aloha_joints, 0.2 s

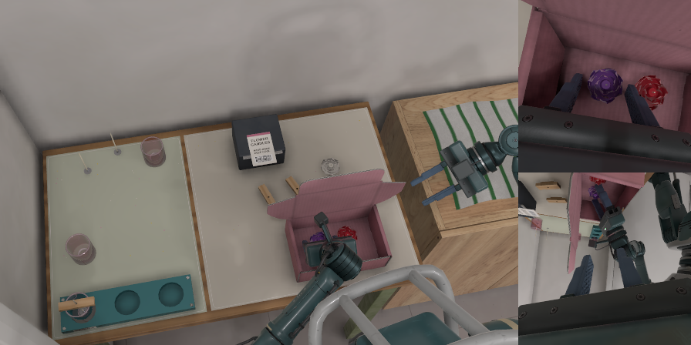R joints 39 49 -22 84 113 -99 87, 455 -250 237, -13 83 -54, -91 -32 -27, 36. L joints 21 -5 -52 89 -12 -86 51, 456 -54 22, 53 0 -85, -1 -100 -1, 64. Torso joints 461. Base. Camera -2 217 1353, 45 -11 -89, -19 -98 2
[0.373, -0.094, -0.911, 1.550, -0.205, -1.507, 0.898, 0.58, 0.684, 0.854, -0.381, 1.474, 1.978, -1.726, 1.525, 0.33, 0.461, 0.000, 0.000, 0.000]

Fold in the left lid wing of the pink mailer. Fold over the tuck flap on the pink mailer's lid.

[0.374, -0.096, -0.910, 1.551, -0.204, -1.510, 0.897, 0.58, 0.691, 0.803, -0.361, 1.361, 2.059, -1.687, 1.640, 0.30, 0.461, 0.000, 0.000, 0.000]
